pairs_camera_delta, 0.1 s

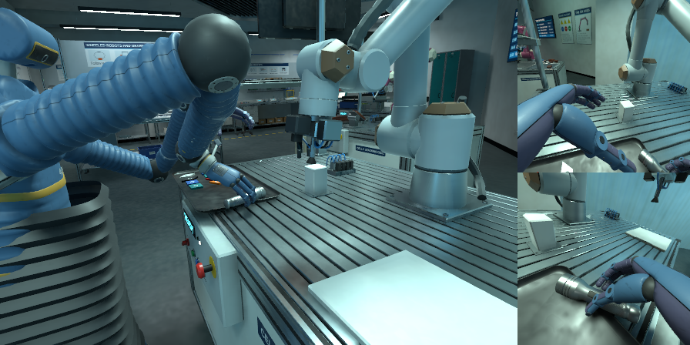R -48 81 973, 41 71 58, 73 13 -67, 39, tips 15 17 145, 23 69 141, 6 72 141, -11 71 138. L -86 -164 1097, 50 77 -40, -84 33 -43, 116, tips 15 27 139, 23 -111 142, 6 -111 142, -11 -111 137. Camera 367, -5 -96 -26

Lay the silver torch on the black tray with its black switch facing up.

R: position x=+0 y=+1 z=+1 rotation rx=+0.0 ry=+0.0 rz=+0.1 grip=-5 thumb thumb_x=+0 thumb_y=+7 thumb_z=+1 index index_x=+0 index_y=-3 index_z=+0 middle middle_x=+0 middle_y=-3 middle_z=+1 ring ring_x=+0 ring_y=-4 ring_z=+0 | L: position x=+0 y=+0 z=+0
